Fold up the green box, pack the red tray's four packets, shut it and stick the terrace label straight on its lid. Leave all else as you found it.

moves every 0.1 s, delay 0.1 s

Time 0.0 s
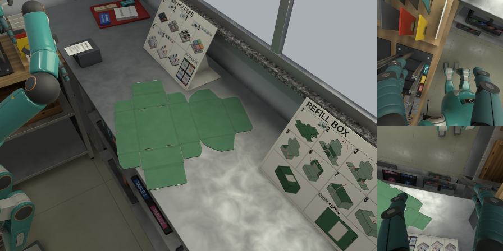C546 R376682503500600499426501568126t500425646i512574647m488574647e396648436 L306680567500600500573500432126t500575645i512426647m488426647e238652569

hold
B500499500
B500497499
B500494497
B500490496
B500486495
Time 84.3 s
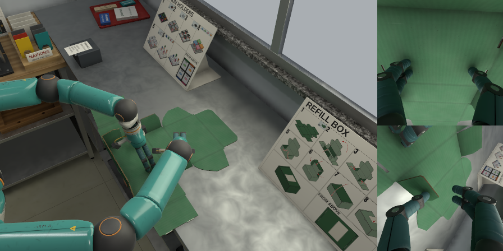C546 R492714432500576565499435576044t500471645i512531646m488531646e462658328 L459727437511599505449501586112t500565645i512435646m488436647e385673466

R496513513496504500500
R502504502499501500500t500498500 L500521500
R507495491503497500500 Lt500494502i500497501
R513488479506494500500t500498500
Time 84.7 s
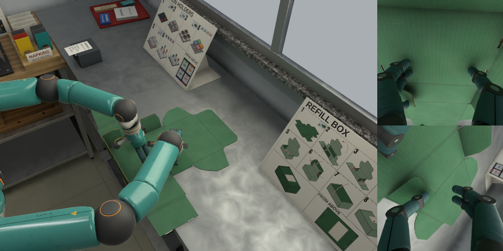C546 R490718437504580560504440580044t500470645i512531646m488531646e461657334 L459727437512599505449501586112t500565645i512435646m488436647e385673466

R517486470508493501500t500499500i500499500m500499500
R520486465504492500500
R520488465497491499500t500502500i500497500m500497500e500494481
R515489472487488495500t500503500i500498500m500498500e500482501 Le499505499
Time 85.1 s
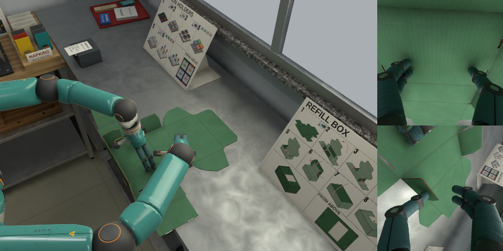C546 R495712425498575566496434575045t500469645i512531646m488531646e462659322 L459727437512599505449502586112t500565646i512436647m488436647e385673466

R508491481479485491500i500497500m500497500
R500495494477481485500t500502500
R494501504479480481500t500506498i500495499m500495499
R493504509484483483500t500502500i500499500m500499500
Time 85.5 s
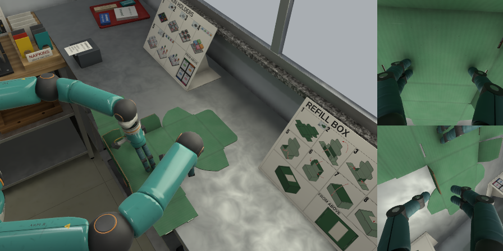C546 R498708416496589546471455585040t500471645i512528646m488528646e462651326 L459727437512599505449502586112t500565646i512436647m488436647e385672466

R495504508490488489500t500505499i500496499m500496499
R499504505495493495500t500497501i500501501m500501501
R501503502
Rt500497501
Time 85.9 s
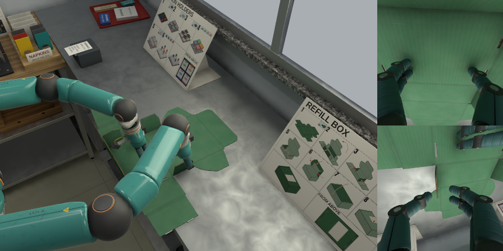C546 R495708418506595531448476582033t500475645i512525646m488525646e461647333 L459727437512599505449502586112t500565646i512436647m488436647e385672466

hold
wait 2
R503503501
R505504502
Li500497499
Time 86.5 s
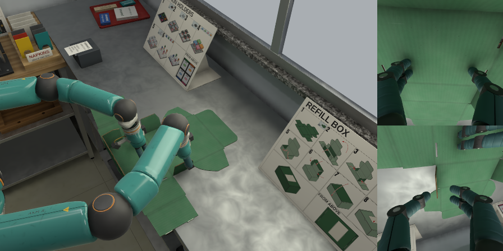C546 R496709418506595531448477582038t500472646i512527647m488527647e461647333 L459727437512599505449502586112t500565646i512436647m488436647e385672466

hold
hold
hold
R503508502t500501500i500499500m500499500
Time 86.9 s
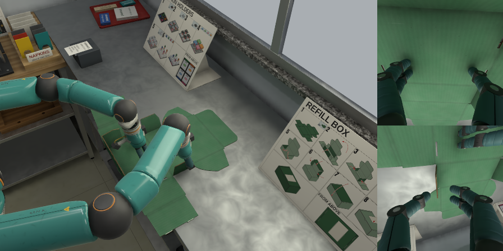C546 R496709418506595531448477582038t500472646i512527647m488527647e461648334 L459727437511599506449501586112t500565646i512436646m488436647e385672466

R504514503
R504522504t500504499i500497499m500496499 Lt500494501i500497501
R505526504t500502500i500497500m500497500e500509508
R504523504499499500500t500503499i500497499m500497499
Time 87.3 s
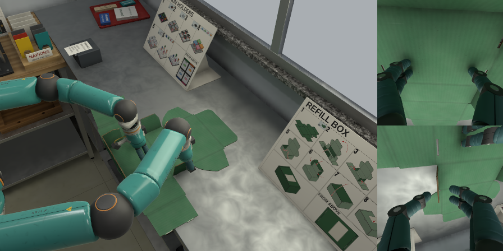C546 R497715419505595531448477582034t500474645i512525646m488525647e461650335 L459727437511599506449501586112t500565645i512436646m488436647e385672466

R504516503t500499500i500501500m500500501
R503510502500500500500t500500501i500500501m500500501
Ri500500501m500500501
Ri500499500m500500499
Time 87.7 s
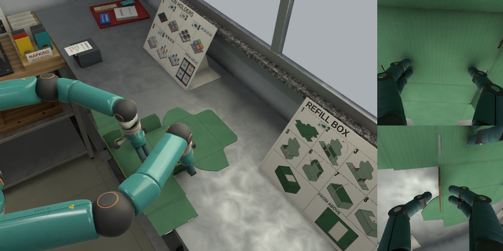C546 R497720420506595530448477582033t500475646i512525647m488524647e461653337 L459727437512599505449502586112t500565645i512436646m488436647e385672466

Rt500504500i500495500m500494500
Rt500506499i500494499m500494499 Lt500494502i500498501
Rt500506500m500495500
Rt500506500i500495500m500494500
Rt500505500i500495500m500495500
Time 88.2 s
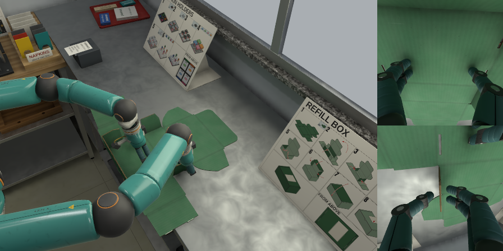C546 R497720420506595530448477582022t500480646i512519646m488519647e461653337 L459727437512599505449502586112t500566645i512436647m488436647e385672466

Rt500506500m500495500 Lt500493502
Rt500506500i500495500m500494500
Rt500505500i500495500m500495500
Rt500506500i500495500m500495500
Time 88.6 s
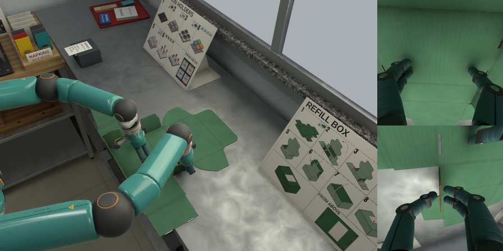C546 R497720420506595530448477582011t500486646i512515647m488513647e461653337 L459727437512599505449502586112t500566645i512436647m488436647e385672466

Rt500506500i500495500m500494500
Rt500505500i500495500m500494500
Rt500501500i500495500m500499500
Rt500503498i500498499m500497498
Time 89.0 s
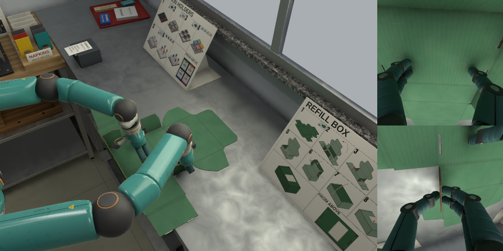C546 R497720420506595530448477582000t500492646i512509647m488508648e461653337 L459727437512599505449502586112t500565645i512436647m488436647e385672466

Rt500508496i500496498m500494497
Rt500512494i500494496m500491496
Rt500513494i500493496
Rm500491496 Lt500493503
Rt500511495
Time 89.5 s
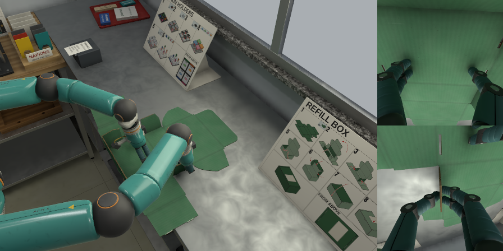C546 R497720420506595530448477582000t500493645i512509646m488508647e461653337 L459727437512599505449502586112t500565645i512436647m488436647e385672466

Ri500492497
Lt500493502i500497500
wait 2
R500500500500500500500
R497498499500500499500 Lt500494501
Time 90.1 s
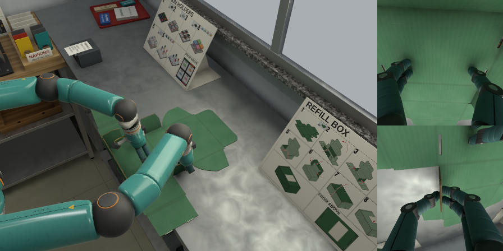C546 R497720420506595530448477582000t500493645i512508646m488508647e461653337 L459727437512599505449501586112t500565646i512436647m488436647e385672466

R493495497500500498500
R489493495501501497500
R486494493501501497500
R485495492500500497500
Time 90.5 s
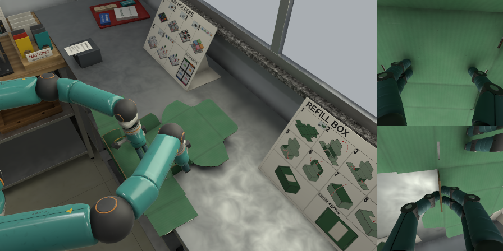C546 R494717419511594532447478582000t500492646i512508646m488508647e462650333 L459727437511599505449501586112t500565646i512436647m488436647e385672466

R484498491500500497500
R483501490500501497500 Lt500494501
R483504489500501498500
R483507489500500498500
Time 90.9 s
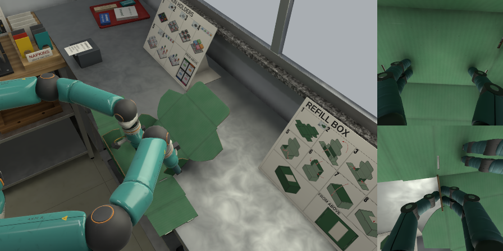C546 R487715415517593532447481582000t500493646i512507646m488509647e462647326 L459727437512599505449502586112t500565645i512436647m488436647e385672466

R484511490500500497500e500497490
R485514490500501497500e500498492 Lt500495502
R486516491499501498500e500501494
R488518492499501499500i500494497m500488495e500503495
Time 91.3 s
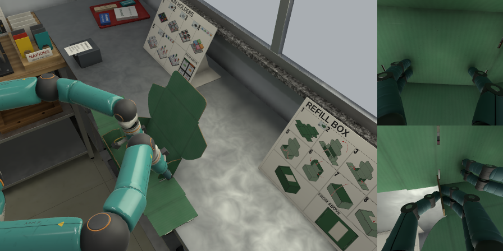C546 R481717411522591534446483582000t500493645i512507646m488509647e462645321 L459727437512599505449502586112t500565645i512436647m488436647e385672466

R492517494
R495514495499500500500
R499511497
hold
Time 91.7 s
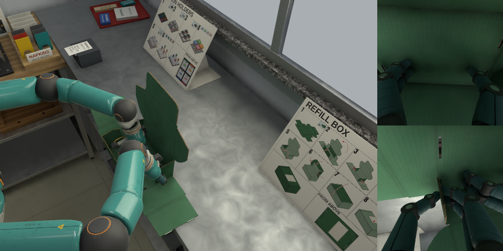C546 R477721409525591534446484582000t500494645i512508646m488510647e462646319 L459727437512599505449502586112t500566645i512436647m488436647e385672466

hold
hold
R501509498t500512494i500491496m500486494 L500516500
R500512498t500518490i500486493m500480491 L500508500t500493501i500503500m500504500
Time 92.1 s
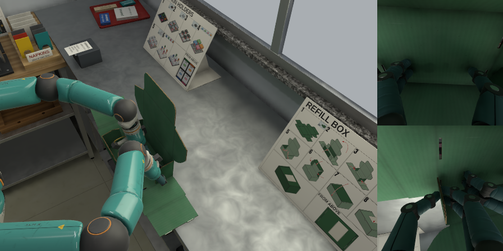C546 R477721409525591534446484582000t500494645i512508646m488510647e462646319 L459727437512599505449502586112t500565646i512436647m488436647e385672466

R500514498t500520489i500484492m500478490 L499492499501500499500i500504501m500504501
R500513497m500478489 L497473498503500497500t500484502i500513502m500511502
R500513497i500483492 L493453499504500493500t500476501i500520502m500518502
R500514497 L486447501504501491500
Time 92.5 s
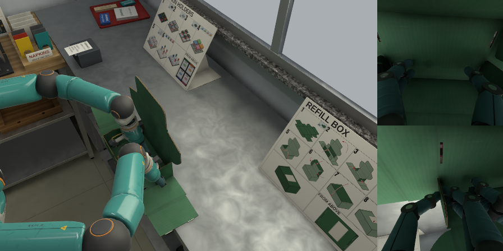C546 R477723409524591534446484582000t500495644i512508646m488510647e462647318 L458719437515599508449501586095t500555647i512443648m488443648e385670468

L475455509503502492500t500506498i500499498m500499498
Rt500520489m500480491 L465466518501503493500t500507498i500499498m500498498
L456476527498504493500t500505498i500500498m500500498
L451481531497505494500t500500499m500502499e445494544
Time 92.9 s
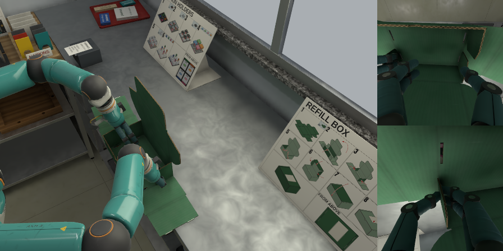C546 R477723409525590535445483582000t500495644i512508646m488510647e462647318 L446701442528595510453505588083t500550646i512451647m488450647e376662480

R499513498 L448484532497505495500t500496500i500504500m500504500e438493541
L447486531497506495500t500495500i500504500m500504500e433493535
L446495529498507496500t500487499i500510500m500509500e430494528
L446503526499509497500t500498500i500504500m500504500
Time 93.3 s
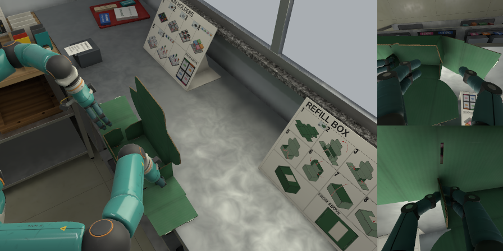C546 R477723409525590535446484582000t500495644i512508646m488510647e462647318 L424694455538593504461512591073t500545646i512455647m488455647e350660497

L448514524501511498500t500501500i500501500m500501500
L453523525503512499500t500505500i500497500m500498500
L465533531505514498500
L477538537507515496500t500502500i500497500m500498500
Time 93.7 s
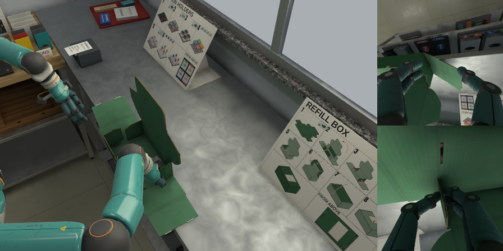C546 R477723409525590535446484582000t500495644i512508646m488510647e462647318 L403700466541591500477510597069t500544646i512458646m488458647e319656504

L486538538513516495500m500498500
L494534535519516495500
L505525529521512493500
L514515525521508490500
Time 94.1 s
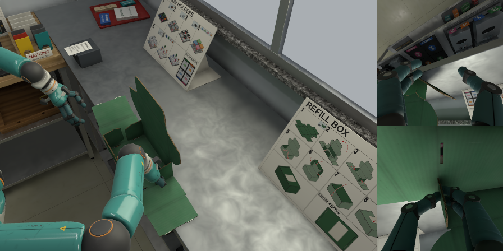C546 R477723409525590535446484582000t500495644i512508646m488510647e462647318 L398715481549587509500490599072t500545646i512456646m488456647e301653502

L522506520516504488500
L526502517511500487500
L523500513507498489500
L516499509505499492500
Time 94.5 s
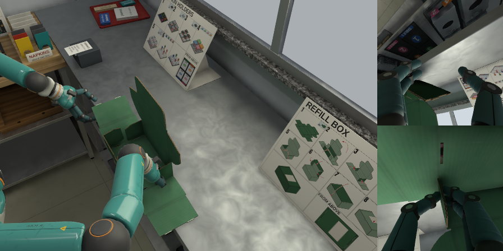C546 R477723409525590535446484582000t500495644i512508646m488510647e462647318 L408717490564573524500469595072t500545646i512456646m488456647e301659502

L509500505
hold
L501501500500500499500
hold
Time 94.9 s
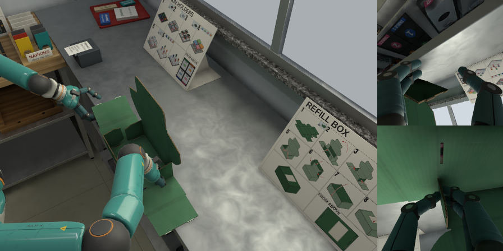C546 R477723409525590535446484582000t500495644i512508646m488510647e462647318 L411717491567569526498466594072t500545646i512456646m488456647e303662502

hold
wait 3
L500501500
hold
L501500500
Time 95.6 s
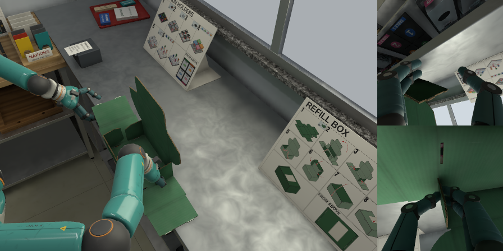C546 R477723409525590535446484582000t500495644i512508646m488510647e462647318 L410717491568569526498466594072t500545646i512456646m488456647e302662502

hold
hold
L504497501494499500500t500502500i500498500m500499500
L508493501486497499500m500498500
L512488498476493498500t500502500
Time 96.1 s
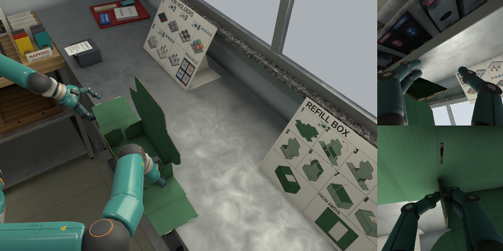C546 R477723409525590535446484582000t500495644i512508646m488510647e462647318 L411716491568570523497472596074t500546646i512455647m488455647e302662502

L515487494468490499500
L516489491463486500500
L516493488462484502500
R500509498 L515496485464483504500e515507502
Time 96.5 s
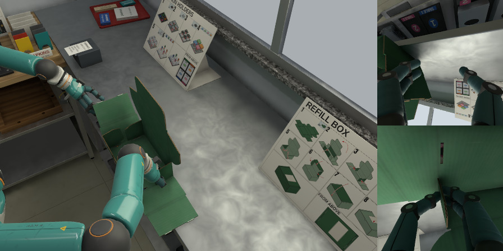C546 R477723409525590535446484582000t500495644i512508646m488510647e462647318 L417711488567575499480519596076t500547646i512454646m488454647e305660503

R500505498 L514497484467482506500
R501502498 L511498483472482507500
R501500499 L509497483477483507500
L507498483480483508500
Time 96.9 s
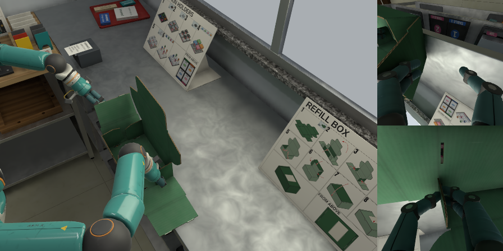C546 R477722409524591534446484582000t500495644i512508646m488510647e462647318 L422710480562576481454555570076t500547646i512454646m488454647e311664503

L506498482482484508500
L505498482484484507500i500499500
L504498482485484507500
R499505499 L504499481487485507500
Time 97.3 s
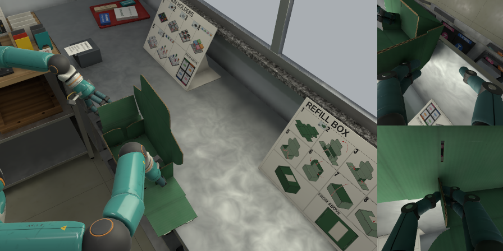C546 R477722409524591533446484583000t500495644i512508646m488510647e462646318 L424708472559577476434563541076t500547646i512454647m488454647e316666503

R499508499 L504498481489485507500
R499512499 L504499481490485507500
R499514498 L505499480491484507500
R500513498 L507501479491482508500
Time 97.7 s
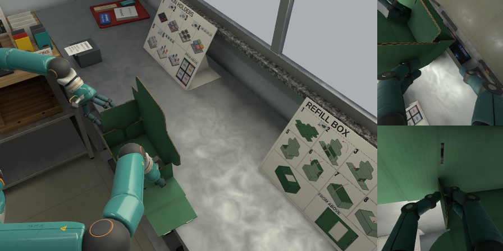C546 R476723409524591534446484582000t500495644i512509646m488510647e462647318 L426707464556579476421560514076t500547646i512454646m488454647e322668503

R500513498 L508500479491482508500i500498500
L507501482493485506500
L506502487495490505500i500495501
R500513498 L504502493497495503500i500494501
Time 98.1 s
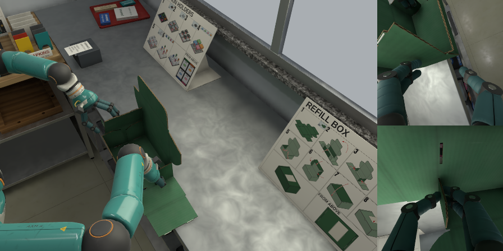C546 R476723409525591534446484582000t500496644i512509647m488510647e462647318 L427707457554582481416552488075t500547646i512457646m488454647e330670502

hold
L502502498i500493501
Li500493501
Li500493500
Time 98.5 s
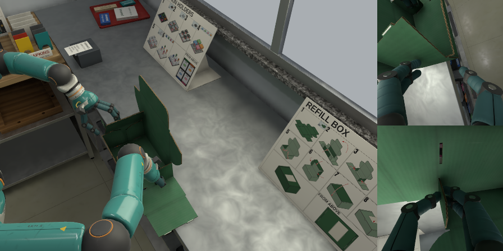C546 R476723409525591534446483582000t500496644i512509647m488509647e462647318 L428707456553582481415551484076t500547646i512455647m488454647e331671502

L502502499500500501500t500501500i500492500m500499500
L502501499498497504500
L501501498497493508500t500503500i500491500m500497500
L500500496496486513500i500492500
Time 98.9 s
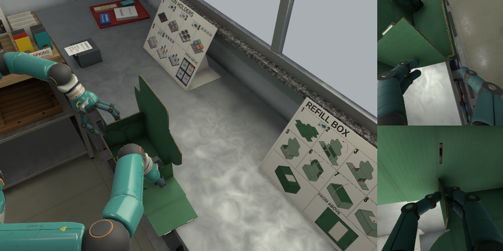C546 R476723409525591534446483582000t500496644i512509647m488510647e462647318 L428707455551584481415548479079t500548646i512451647m488453647e332671501

L500501494496479515500e526493495
L502503491502475511500
L504504489510474506500t500499500i500501500m500501500
L506505489515477501500i500504500
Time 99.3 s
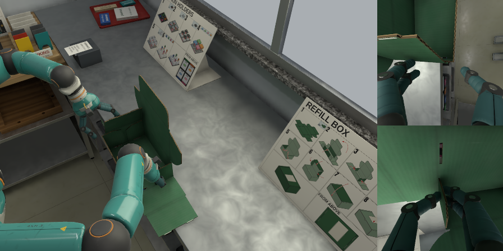C546 R476723409525591534446483582000t500496644i512509647m488510647e462647318 L427707453541591496419535452086t500550646i512444647m488451647e342668499

L507505491516482498500t500497500i500509500m500503500
L507504493515488498500t500499500i500501500m500501500
L507503496513493499500t500496500i500503501m500503500
L506503497512495500500t500494500i500504501m500504500
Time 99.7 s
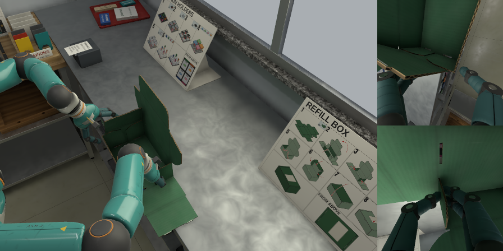C546 R476723409525591534446483582000t500496644i512509647m488510647e462647318 L429708450541587526434548443081t500548646i512446646m488453647e357669493

L507504497512496501500t500496500i500502501m500503500
L507505496512500505500t500496500i500503500m500504500e524490485
L508506495511503508500t500497500i500504500m500503500e524481485
L508508495508506512500t500496500m500503500e521478487
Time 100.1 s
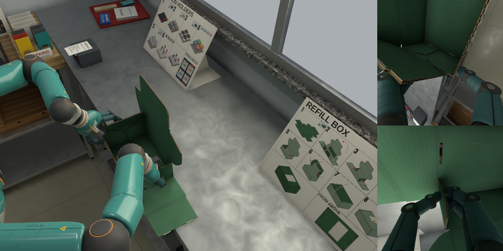C546 R476723409525591534446484582000t500496644i512509647m488509647e462647318 L431709450537583542435556448074t500543646i512448647m488457647e366668487

L507509495505507514500t500494499i500508500m500505499e517480488
L506509497502506513500t500494499m500506499e512485491
L505508498500504510500t500494499i500509500e508490494
Lt500494499i500510500m500505500e505496496
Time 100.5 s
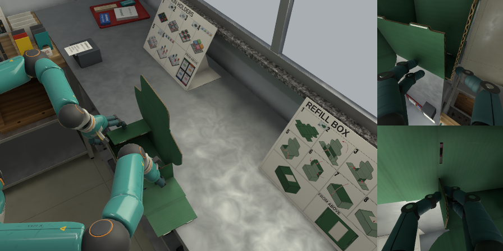C546 R476723409525591535446483582000t500496643i512510647m488509647e462647318 L432711448527584547424549456065t500538645i512449646m488462646e373659483

L502506499499502504500t500496500
Lt500496500m500503500
L501506499499502503500i500511500m500503500
Lt500497500i500511501m500504500
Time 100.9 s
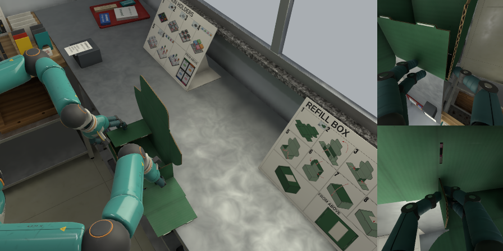C546 R476723409525591534446483582000t500496643i512510647m488509647e462647318 L433711448526585547423547457060t500534645i512450646m488464646e374658482

hold
hold
L503506499496507506500t500498500i500511500
L505507499493514509500t500499500i500512500m500502500
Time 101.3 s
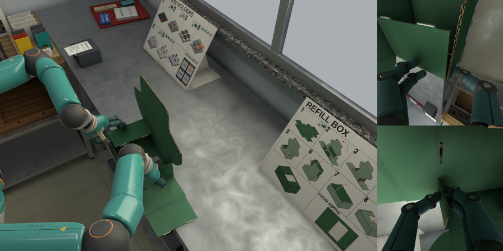C546 R476723409525591535446483582000t500496643i512510647m488509647e462647318 L433711448526585547423547457059t500533645i512450646m488465646e374658482

L507508497489525512500t500503501m500499501
L508510493486533514500t500506501m500496502
L505512494487533512500i500509501m500499501
L503510498487529509500t500507500i500502501m500500501
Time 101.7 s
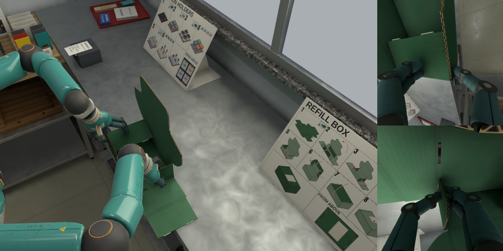C546 R476723409525591534446483582000t500496643i512510647m488509647e462647318 L435711446527593525407532483061t500537646i512460646m488459646e369656486

L500508501488520507500t500504500m500501501
L500505503489511505500t500505500i500496500m500500501
L499504504489506504500t500504500i500496500m500500501
L500504505489505504500t500505500i500495500m500499501e490502506
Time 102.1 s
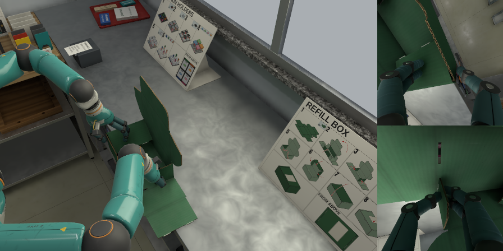C546 R476723409525591534446483582000t500496643i512510647m488509647e462647318 L435712445525597504403525502068t500542646i512459647m488456647e363658490

L499504505490505504500t500504500i500495500m500498501
L500503505491505504500t500504500i500495500m500497500
L500503506492505503500t500504500i500495500m500496500
L500503507496507502500t500505500i500495500m500495500
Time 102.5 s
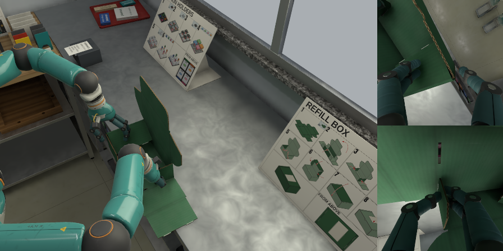C546 R476723409525591534446483582000t500496643i512510647m488509647e462647318 L435712446521597489403521507077t500547646i512454647m488452647e360659493

L499504508503511502500m500496500
L500504509510515502500t500501500i500499500m500499500
L502504508511515500500m500502500
L503503506508512498500t500496500i500503500
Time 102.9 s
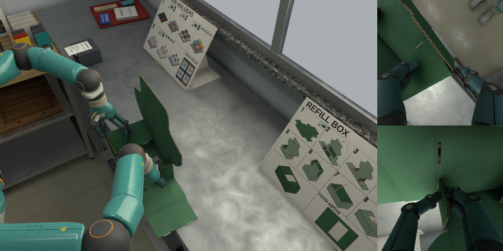C546 R476723409525591534446483582000t500496643i512510647m488509647e462647318 L434712449518598493405519525085t500551646i512450647m488447647e360659493

L503503505506510498500i500504500m500505500
L504503504505509498500t500496500i500504500
L505503504504509497500i500504500m500505500
L505503503503509497500i500504500m500500501
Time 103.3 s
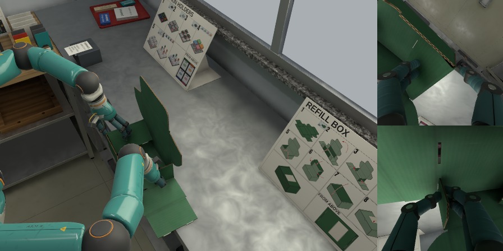C546 R476723409525591534446483582000t500496643i512510647m488509647e462647318 L436713450522598498411521540078t500547646i512454647m488450646e360658492

L505503503504509497500i500504500m500499501
L505503503504508497500t500502500i500501500m500502500
L505503503504508497500t500498500i500503500m500506500
L505503503504509497500t500497500
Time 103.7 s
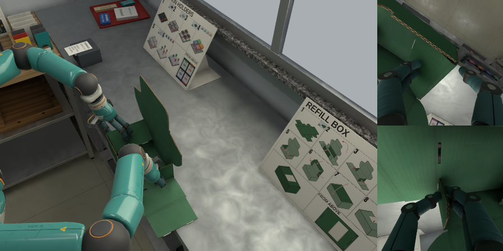C546 R476723409525591534446483582000t500496643i512510647m488509647e462647318 L437713451527596500418523552076t500547646i512456647m488451647e359658493

L505503503503510497500t500495500i500504500m500506500
L505503503501512497500t500495500i500505500m500506500
L506503503499515495500t500495500i500506500m500506500
L506503504498517494500t500496500i500506500m500505500e488502506
